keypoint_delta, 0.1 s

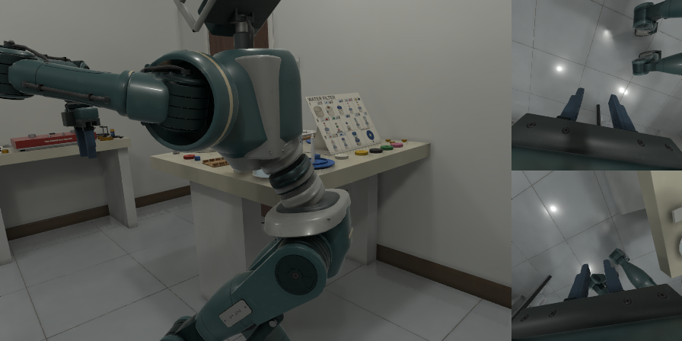R -290 143 1179, -1 100 0, 89 0 45, 26. L -463 144 956, 0 100 1, 72 0 -70, 46. Base. Camera 1055, -1 22 97, 100 6 0

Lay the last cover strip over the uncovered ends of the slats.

R500500500 L500500500501500500501500500 B458501515
